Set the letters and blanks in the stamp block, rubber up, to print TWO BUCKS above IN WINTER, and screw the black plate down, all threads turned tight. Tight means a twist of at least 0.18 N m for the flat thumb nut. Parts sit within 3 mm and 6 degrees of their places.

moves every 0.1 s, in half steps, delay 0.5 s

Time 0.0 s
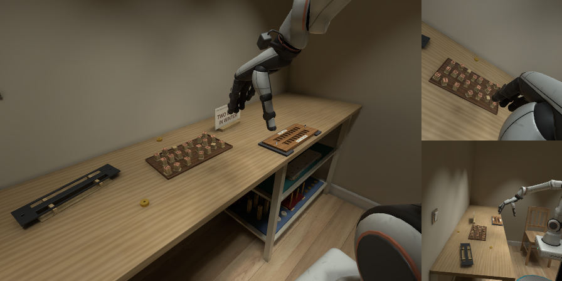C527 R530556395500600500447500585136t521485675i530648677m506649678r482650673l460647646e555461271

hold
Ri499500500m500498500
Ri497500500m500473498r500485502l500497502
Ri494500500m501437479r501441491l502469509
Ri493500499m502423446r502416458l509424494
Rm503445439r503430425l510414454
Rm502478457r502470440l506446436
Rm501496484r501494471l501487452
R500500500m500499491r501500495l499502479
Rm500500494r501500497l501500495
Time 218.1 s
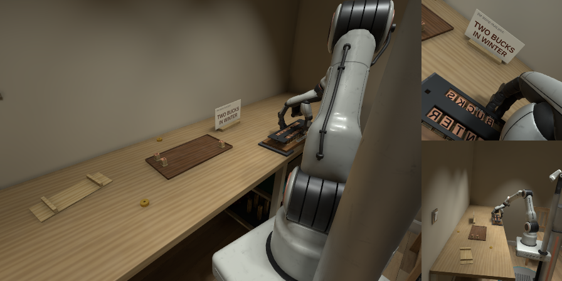C527 R597603476498600500433498574078t521516677i534615678m509615678r486560580l469560572e577500372

hold
R499498497500502500500
R499500497
R498504499t501508500i499496500m500496500r500501499
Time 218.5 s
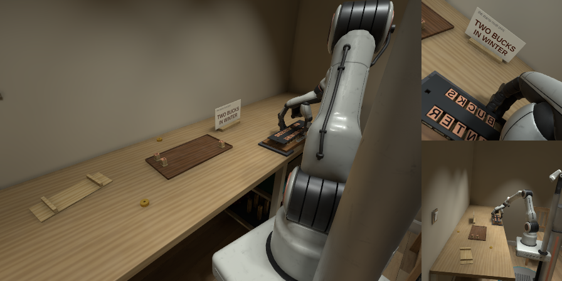C527 R597605476498600500433498574078t521516677i534615678m509615678r486560580l469560572e577501372

R498506499
R499506497
R499506497500500500500
R501504498
R501502498
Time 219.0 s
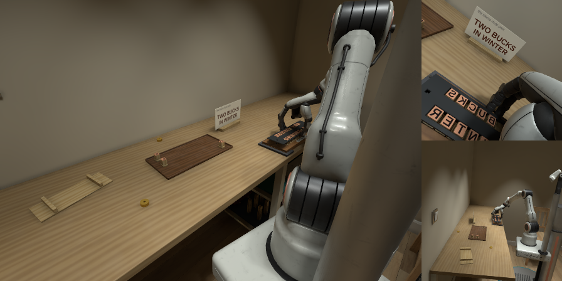C527 R597606476498600500434498575078t521516677i534615678m509615678r486560580l469560572e577501372

R499504497
hold
hold
R499496497
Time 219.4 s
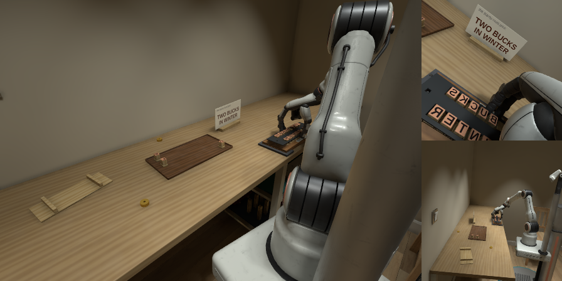C527 R597607476498600500434498575078t522516677i533615678m509615678r486561579l469560572e578501373

R499490497
R500488500501500498500
R500488500499498496500
R498492499
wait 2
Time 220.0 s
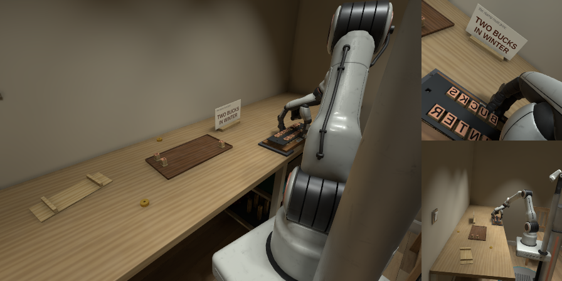C527 R597607476498600499433499575078t522516677i533615678m509615678r486561579l469560572e578501373

R499498497
R497500497
R499502497
R499504497
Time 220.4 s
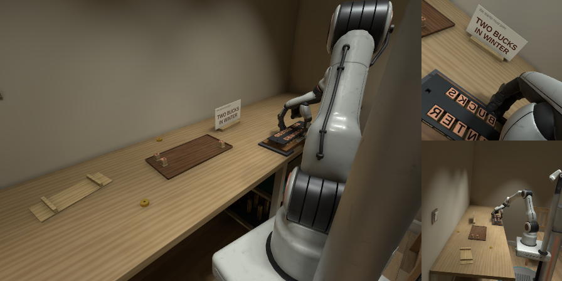C527 R597605476500600499433500574078t522516677i533615678m509615678r486561579l469560572e577501372

R499506497
R499506497t499508499
hold
R499500497498500499500
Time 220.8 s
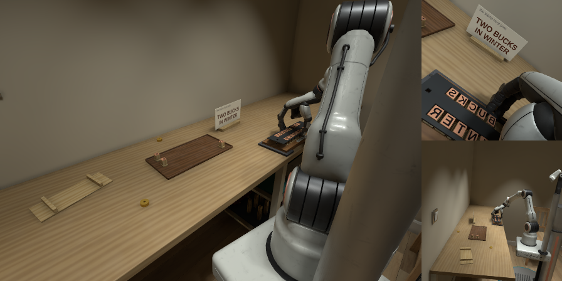C527 R597606476500600499433500574078t522516677i533615678m509615678r486561579l469560572e577501372

hold
hold
Rt500506500i500497500m500497500
Rt500502500i500499500m500499500
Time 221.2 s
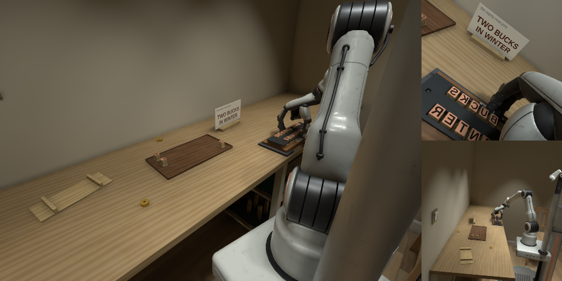C527 R597607476500600499433500574078t522516677i533615678m509615678r486561579l469560572e577501373

R501500498t500499500i500501500m500501500
Rt500499500
Rt500498500i500502500m500502500
Rt500498500i500503500m500503500
R498500499500500500500t500495500i500506500m500508500r500499502l500499502
Rt500492500i500509500m500513500l501497506
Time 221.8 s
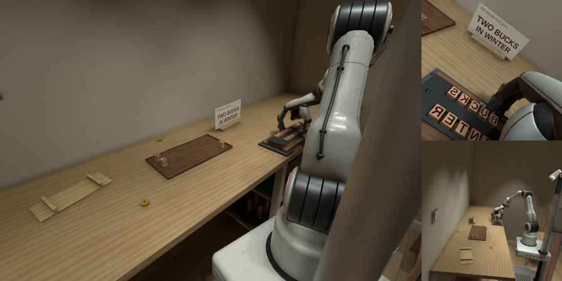C527 R597607476500600499433501574079t521515676i533616678m509616678r486561579l469560572e577501373

Rm500513500r500497508l500498504
Rm500511500r500498506l501498507
Rm500506500l500500504
Rm500498500r500500503l500500504
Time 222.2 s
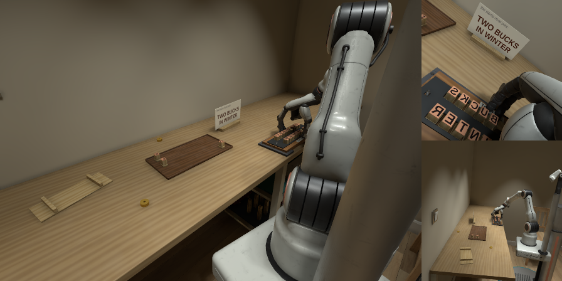C527 R597607476499600499433501574085t521512676i533620678m509619678r486561580l469560573e577501373

Rm500495500r500500503l501500502
Rm500495500r500500503l501500502
R501498498r500500503
Rr500500503l500499502
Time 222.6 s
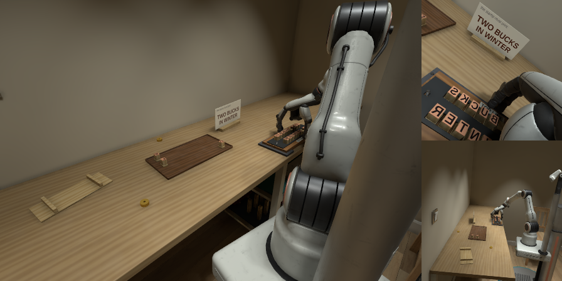C527 R597607476499600498433501574102t521506676i533627678m509633678r486558587l469557580e577501373

hold
R499498497r500499502l501499501
hold
hold
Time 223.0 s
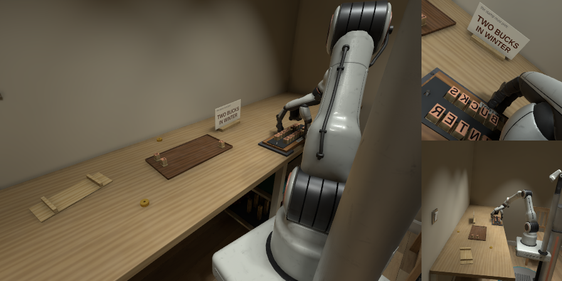C527 R597607476499600498433501574100t521505676i533627678m509628678r486558590l469557583e577501373

R499496497
R499488497
R499478497
R499466497
R499458497
R498458499
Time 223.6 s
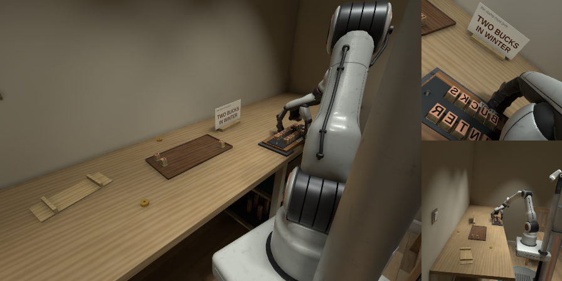C527 R597607476499600498433501574100t521505676i533627678m509628678r486557594l470556584e577501373

R500464500
R498474499
R499484497
R499492497
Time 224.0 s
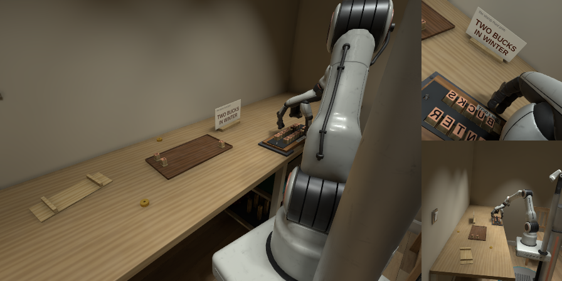C527 R597602476499600499433501574100t521505676i533627678m509628678r486557594l470556584e577500372

hold
hold
hold
Ri500502500m500498500
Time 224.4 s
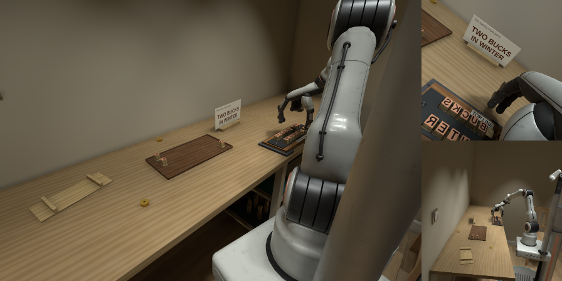C527 R597595476500600499433501574100t521505676i533627678m509628678r486557594l470556584e575499370

Rt500495501i497507501m499483497
Rt500488500i493513500m498456476
Rt500483499i491513499m499440444
Rt500485498i491513497m501457437
Rm502482457
hold
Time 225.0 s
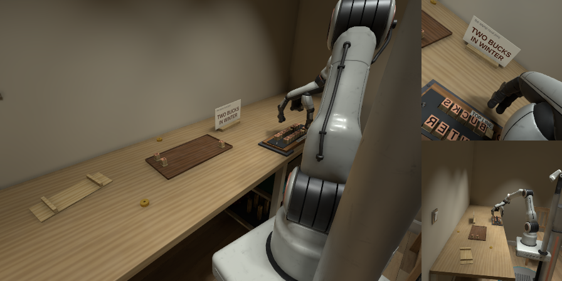C527 R597595476499600498433501574100t521504677i533630679m509622677r486557594l470556584e575499370

Rm500499495
Ri500501500
hold
R494498498t500510502i500488502m500500499
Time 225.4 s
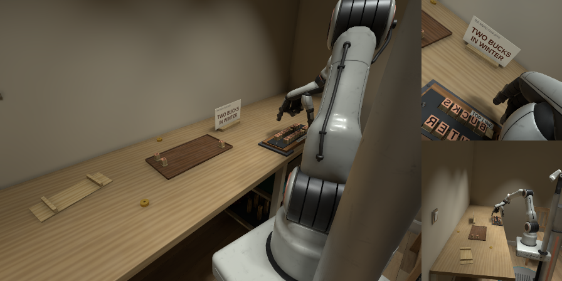C527 R597595476499600498433501574097t521486675i523646677m508563616r486557594l470556584e575499370

R482500498500504500500t500516502i500488502
R461502496500508500500t500516501i500490501
R437506495499514502500t500511500i500491500
R421506492499518502500t500509500i500489500
R412506485499520502500t500512500i500489500
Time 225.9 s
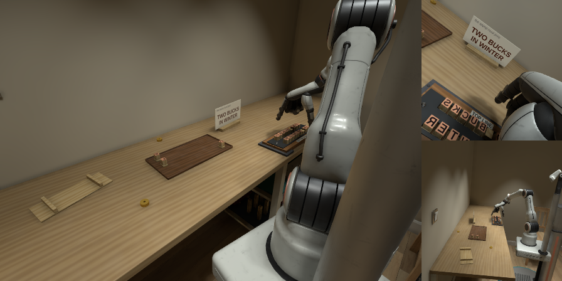C527 R597595476499600498433501574098t521485675i521648676m509562606r486557594l470556584e575499369

R412506481499520502500t500511500i500489500
R413508477499520502500t500509500i500489500
R415506476499520502500t501508498i500489496
R416504474501520503500t500508493i500488489
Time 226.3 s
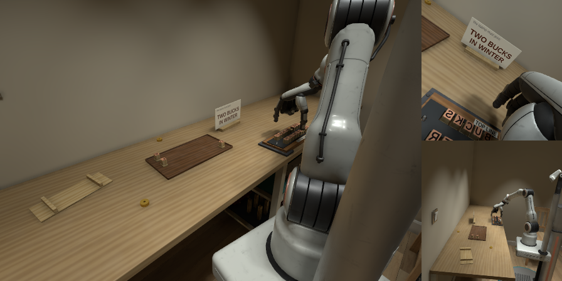C527 R586596475498600498439501579071t521504677i521631678m509562605r486557594l470556584e569495365

R414504473501520504500t500510486i501488481
R416502474499518504500t500507486i502489483
R415498478499518502500t500503491i502491490
R412498479501520503500t502506491i501497497
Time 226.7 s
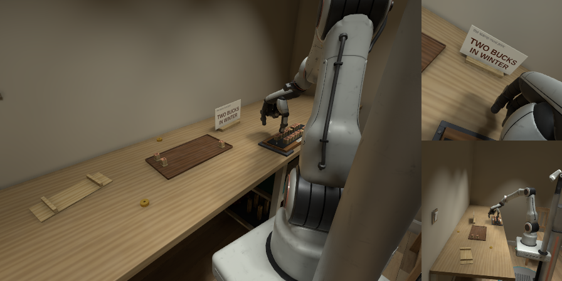C527 R567598471497600497452501588051t521516677i521617678m509562605r486557594l470556584e561491355

R416498482501520504500t502506493i501497499
R416498487499520504500t501504495
R421498492499518504500t500502498
R422498495499518504500t500502500
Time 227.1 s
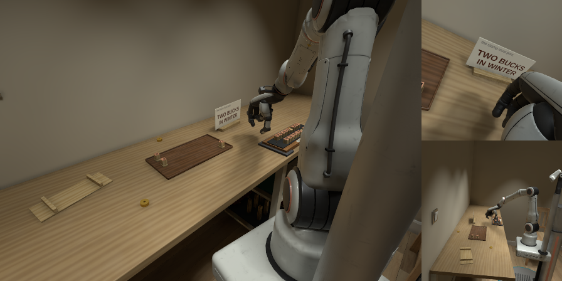C527 R548599466495600497466501594031t522528662i523600658m509562605r486557594l470556584e556488346

R425498498501518504500t500503500
R426498502501516504500i500499500
R425498506499516502500t500501500i499500500
R424500510499518502500
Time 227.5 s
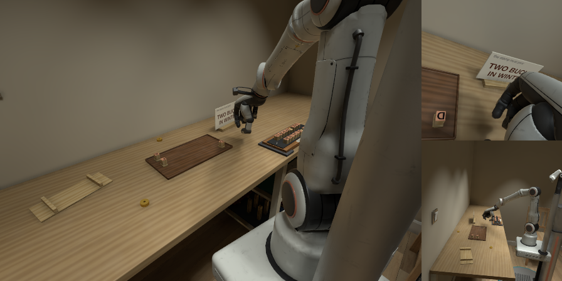C527 R532599463493600498479501598024t524534655i524596656m509562605r486557594l470556584e553487341

R416500516501520504500t501501500
R406498519503520505500
R403498522501520504500
R401498524501520504500
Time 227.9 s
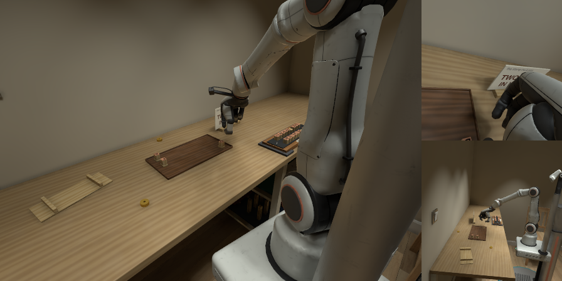C527 R513599463490600499493501600021t523536655i524596656m509562605r486557594l470556584e550488343

R402498524501520503500
R402502524503520503500
R401518524503520505500
R405532523501520504500
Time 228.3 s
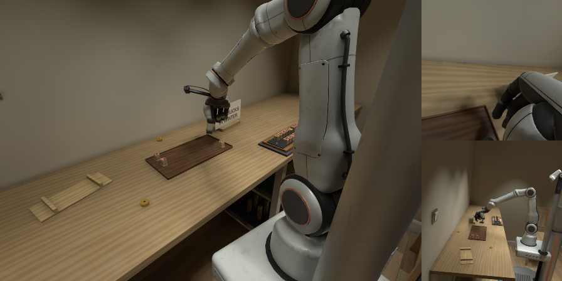C527 R493599467488599500508501600020t524537655i524596656m509562605r486557594l470556584e543490351

R404534520501520504500
R405532515503518503500
R411526510503518503500
R422520507503518503500
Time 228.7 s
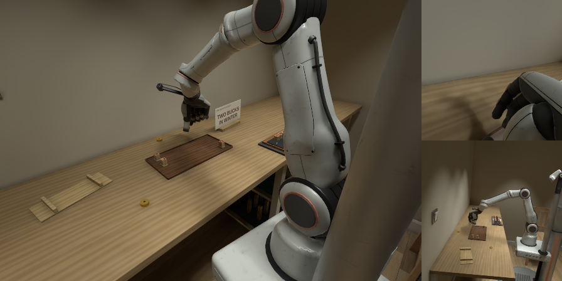C527 R473599472487599502522501598020t524537655i524596656m509562605r486557594l470556584e534494359

R442514503503512503500
R468508501501506503500
R490500499
hold
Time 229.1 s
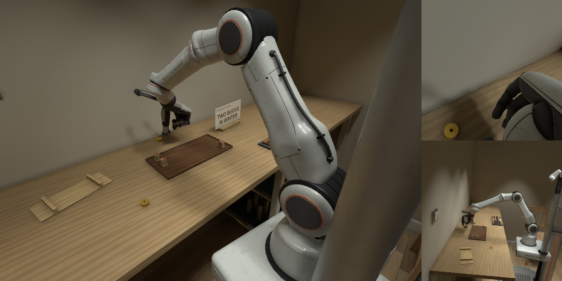C527 R452607477486599505537501593020t524537655i524596656m509562605r486557594l470556584e518504370

R503498499
R502498501
R502502501
R504514499
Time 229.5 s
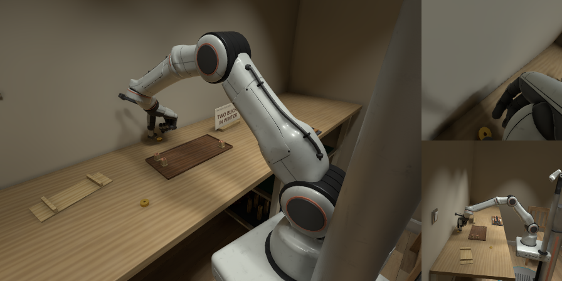C527 R438611478486599507547500588020t524537655i524596656m509562605r486557594l470556584e508513374

R505526497
R503526497
R503520499
R503514499
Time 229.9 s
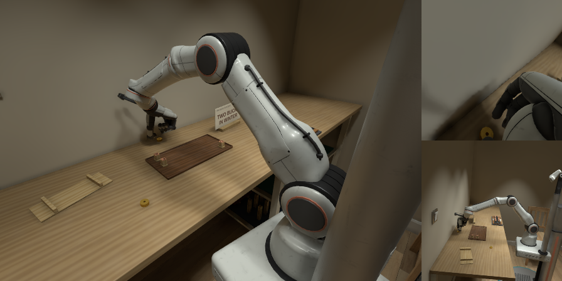C527 R438611478485599507546500589020t524537655i524596656m509562605r486557594l470556584e508513374

R503512499
R502508501
R502504501
hold
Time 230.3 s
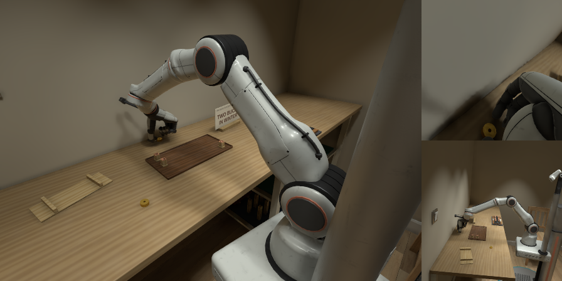C527 R438616478485599507546500589020t524537655i524596656m509562605r486557594l470556584e507514375

R503504499t500503501i500497501
Rt500509501i501491501
Rt500501500i500499500
Rt500504498i501496498m500500497r500501497l500500498
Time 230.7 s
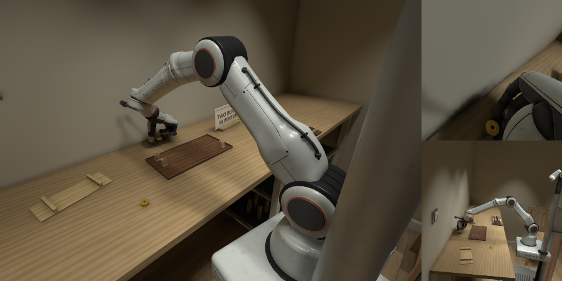C527 R438618478485599507546500589020t524537654i524596656m509562605r486557594l470556584e507515375

Rt501508497i501493497m500499495r500500496l500500496
Rt501510497i502490497m500500495r500500496l501501496
Rm500500495r500500496l501501496
Rt500508498i501492497m500500495r500500496l501501497
Rm500500496r500501496l500501497
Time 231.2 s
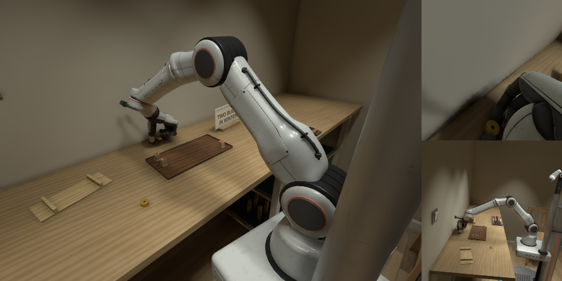C527 R438618478485599507546500589012t524543654i525591656m509561605r486557594l470556584e507515375

Rt500509498i501491497m500500496r500501496l500501497
Rt501509497m500500496r500501496l500501497
Ri502490496m500500496r499501496l500501497
R503500499m500501497r499501497l500501497
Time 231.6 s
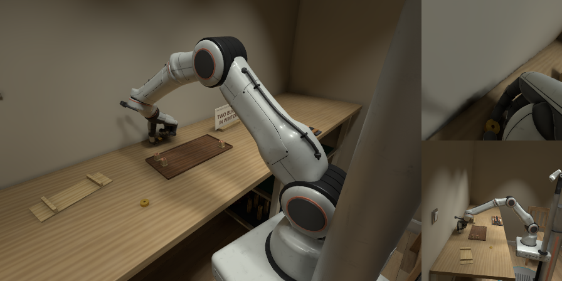C527 R438619478485599507546500589007t525546653i526588655m509561598r486557588l470557579e507515375

R503494499
R503488499m500502498r500502498
R502480501t500507498i501492497m500502498l500501499
R503476499t499503499i500496498
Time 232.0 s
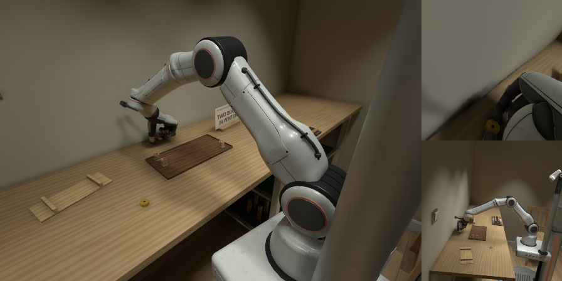C527 R438618478485599508546500589007t525547653i525588655m509561592r486558583l470558575e507515375

R503474499r499502499
R509472499500502500500i501496499
R526468496500508500500
R551464491500516500500
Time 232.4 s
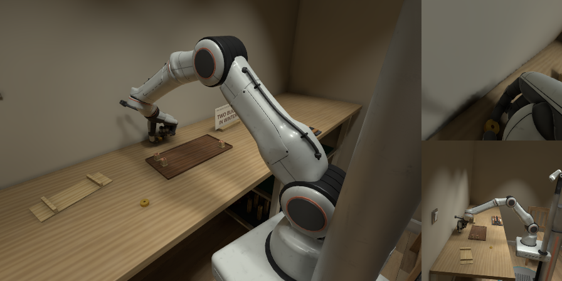C527 R438617478485599507546500589008t525547654i525588656m509564589r486560580l469559573e507515375

R578460485500526500500t501505499i501495498
R596458482500532500500l501499500
R603466480500534500500t501506498i501494497
R605478478498534499500t501507497i501493497
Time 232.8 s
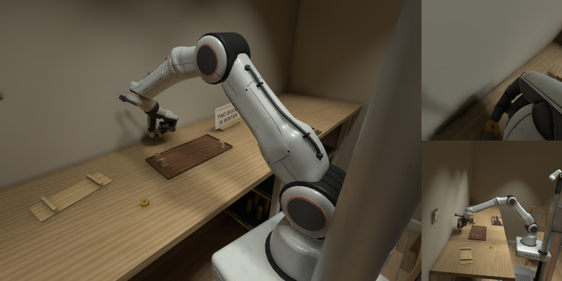C527 R441611477485599508549500587009t524546654i525588656m509564589r485561579l469560572e509512373

R607490479498534499500t500508497i501491497
R607498481499536497500t500510496i501490496
R607500479499536497500t501511496
R607500481499536497500i502490495
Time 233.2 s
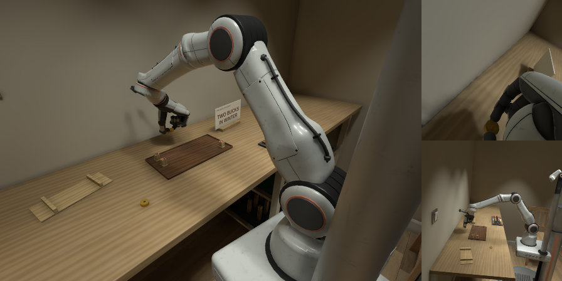C527 R460603474486598512566500575009t525546654i525588656m509564589r485561579l469559572e518504368

R607500481499536497500
R607500481497536497500i502489495
R605498480499536497500
R607500479499536497500
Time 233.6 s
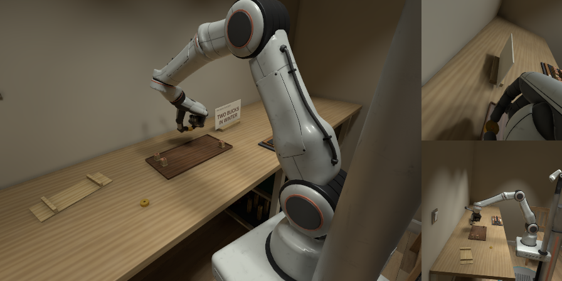C527 R482602469489598515583501555008t525547654i525587656m509564589r485561579l469559572e526498364

R605500478499534497500
R605500480499534497500
R605500480499536497500
R607498481499536497500
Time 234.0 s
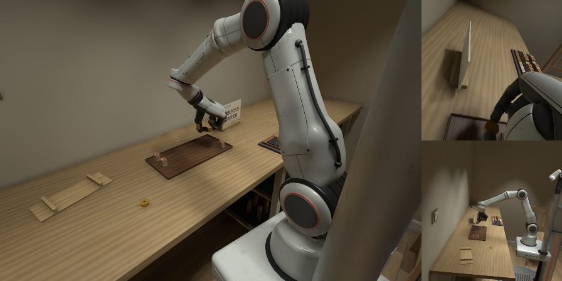C527 R505601465494598516595501531008t525547654i525587656m509564589r485561579l469559572e533495362

R605498480499536497500
R605500478499536497500
R605502480499536497500
R604506482499534497500
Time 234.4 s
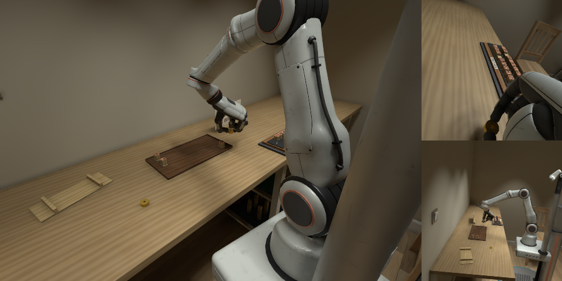C527 R525602461497599517600501509008t525547654i525587656m509564589r485561579l469559572e538494360

R602516482499534497500
R589520482499530497500
R565516487499522497500
R540508492501514498500
